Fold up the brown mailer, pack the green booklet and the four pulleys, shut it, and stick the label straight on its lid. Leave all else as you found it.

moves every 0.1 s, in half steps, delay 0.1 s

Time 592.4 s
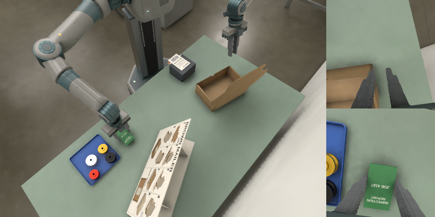C562 R439741342500600500568500573058e377645394 L589719454514597479585499553024e630628533

R615458564500510500500
R623464570500508500500
R625468571500508500500
R625468571501506499500e582480472
R626468570501506499500
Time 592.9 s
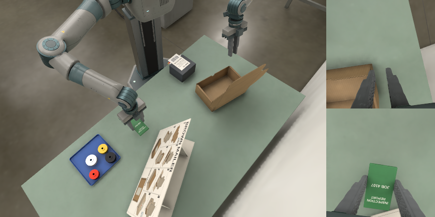C562 R459734353500600500572501569058e386641390 L589719454514597479585499553024e630628533

R626470570
R626470570500506500500
R625472571e608482480
R625472571500506500500e610482484
R625472571e614482488
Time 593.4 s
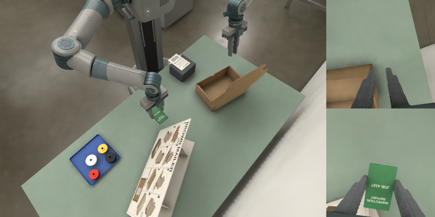C562 R484729366500600500575500566058e404637385 L589719454514597479585499553024e629628533

R625472568501504499500e616488492
R625474568501504499500e619486498
R626476570501506499500e622486503
R626476570
R626476570499506499500
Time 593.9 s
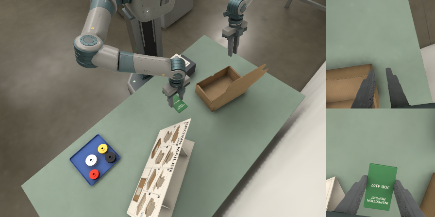C562 R512723381500600500578500563058e432632384 L589719454514597479585499553024e629628533

R626478570
R625480568500506500500e630494527
R626480567
R626480567501506499500
R627484565500506497500
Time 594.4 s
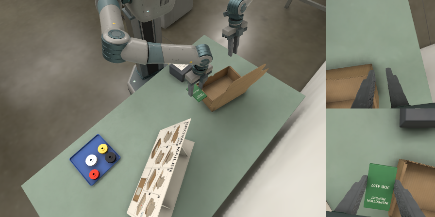C562 R534720393499600500580501561058e453631388 L589719454514597479585499553024e629628533

R627486565500506497500
R627492565499508499500e627514560
R627500563499508499500e627516568
R611524553499510499500e616530566
R581558533500510497500e583546549
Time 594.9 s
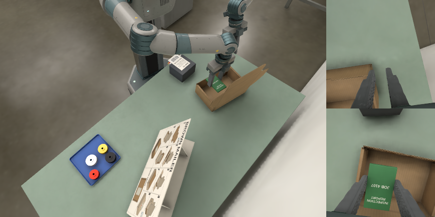C562 R563718407499600501583501556058e483634401 L589719454514597479585499553024e629628533

R545588516
R519602503
R503606500
R499604499
R496592502
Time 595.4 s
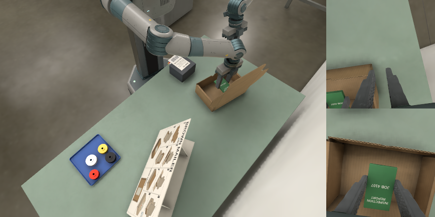C562 R571735410500600501585500553058e489646405 L589719454514597479585499553024e629628532

R497572500
R497546500
R497524500
hold
hold
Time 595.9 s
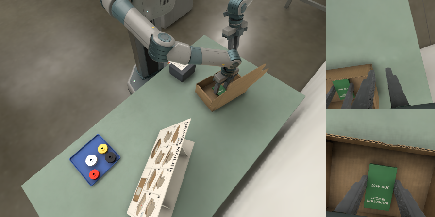C562 R571747410500600501585500553058e490653406 L589719454514597479585500553024e629628533

hold
hold
hold
hold
R494498500
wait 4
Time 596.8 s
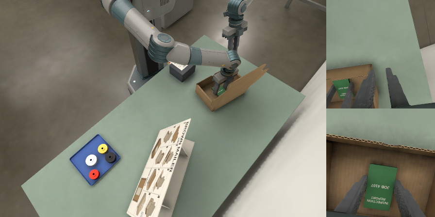C562 R571748410500600501585500553058e490653406 L589719454514597479585500553024e629628533

R496494502500500500514 L511490485499516501500
R496482502500500500512e506488503 L524482468494532503500
R497444500e501464499 L536472455493544505500
R499402501e497438497 L542466449492548506500e502504524
R499368501e491420495 L542460446492550506500e504500522
R490358499499504499500 L543456444492550506500e502498513
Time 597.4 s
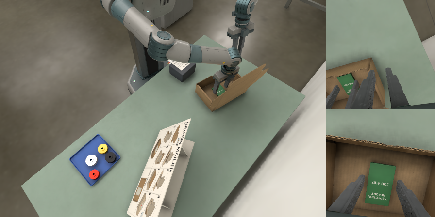C562 R571739410500600500585500553070e489645405 L595716447506596474595503532024e630628538

R460390482497508500500 L543452444492552506500
R422430464497514500500 L546450444492552506500
R389468444497514500500 L546446441490552505500
R374484433499514499500e383476438 L546446441490550505500
R367494429499512499500e379480443 L544444443492550503500
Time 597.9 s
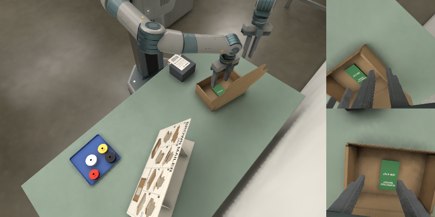C562 R560722404501600498588500547070e474633396 L605706436491595469600509497024e631628538

R365496428497510500500 L544446446493550505500
R365500431499508501500 L542448449493552505500
R365500428499506501500 L540454447492552506500
R365500428500506500500e377498468 L539456449490552505500
R364502427500506500500 L538460450490550505500
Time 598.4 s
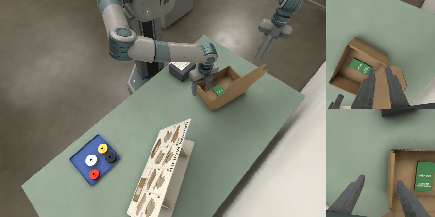C562 R536721391501600497591500542070e453631388 L613697426478593470593512466024e630630532

R365502428500506500500 L535468453490550505500
R365502428499506501500 L532476456492550506500e472512412
R367502426497506500500 L528486458492550506500e468518402
R367502426497506500500 L525494461493550505500e460520393
R367502429497506500500 L523504464492550503500e454526390
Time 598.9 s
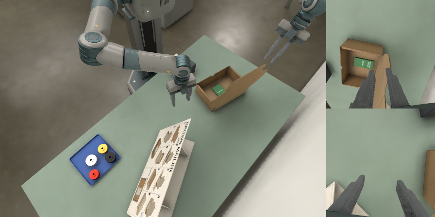C562 R507722374502600496592500538070e422631384 L621691416462590476573513433024e624634513

R367502429499506501500 L520510469492548503500
R367504429499506501500e393510513 L513510480494536503500
R367504429500506500500e397508517
R367504429499508499500
R367504429
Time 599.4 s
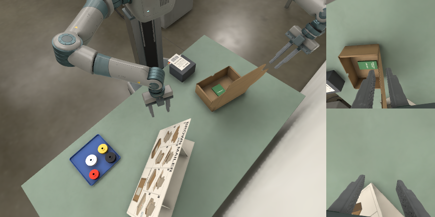C562 R481723360502600495594500534070e399633387 L624693410454588484553512416024e618637499

R367504429497506500500
R368506428499506501500
R368506428499508501500e432516524
R368506428497508500500e436512525
R368506428497508500500e442512525
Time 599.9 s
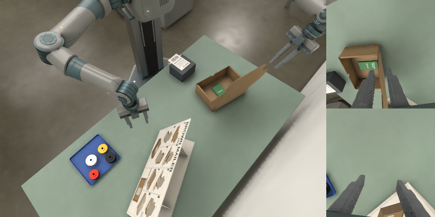C562 R455725345502600494595500530070e381636393 L624693410455588484552512416024e617637499

R368506428497508500500e449514523
R367508429497508500500e457514520
R367510429496508502500
R368512431494510500500
R374518433494512500500
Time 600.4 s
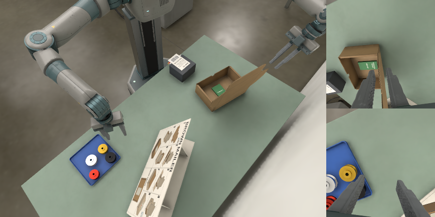C562 R429727330502600493597500525070e371639398 L624693410455588484553512416024e618637499

R397542449494514500500
R426564465496514502500
R460558482
R481536494497506500500
hold
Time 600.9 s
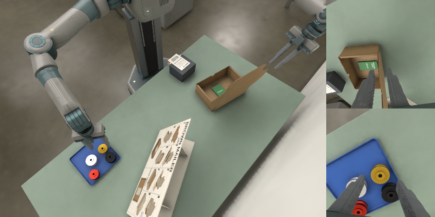C562 R412735322502600491599500517070e369644399 L624693410455588484553511416024e617637499

L499498504
hold
hold
hold
hold
R504496504
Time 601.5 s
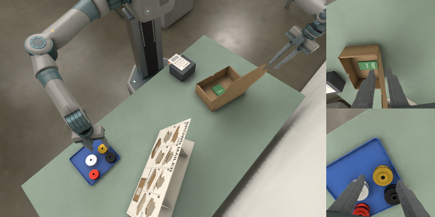C562 R411737321502599490599500516070e368645399 L624693410455588484553512416024e617637498

hold
R504496504
hold
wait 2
R502518504500500500495
R504536504e518512489
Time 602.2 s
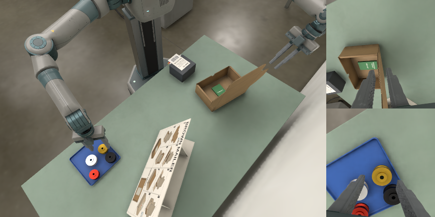C562 R412737322502599490599500516070e368645399 L624693410455588484553512416024e617637498

R506546505e522514488
R504540504e518512489
R502524504e514508494
hold
R500500503
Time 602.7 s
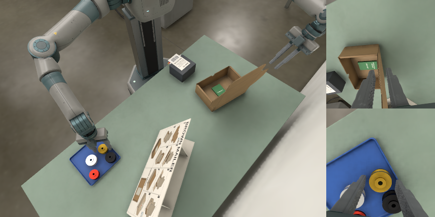C562 R413745322502599490599500516065e370647398 L624693410455588484553512416024e617637498

hold
hold
R500498503500500500474
hold
hold
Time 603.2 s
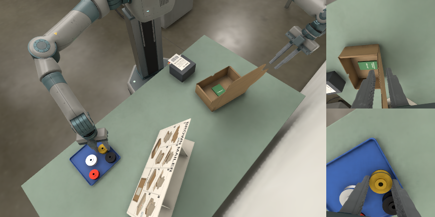C562 R413745322502599490599500516048e370647398 L624693410455588484553512416024e617637499

hold
R500490503
R503460503500496500500
R512426505500494500500
R546416521500490500500
R584426542500488500500
R614446556500486500500e526474486
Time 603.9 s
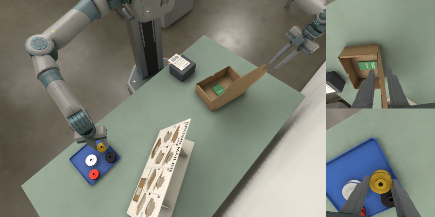C562 R416736323502599490598500519048e369643398 L624693410455588484553512416024e617637499

R627458563500488500500e542470478
R632466564500488500500e551472474
R632470567500490500500
R632470567500492500500
R633472568500492500500
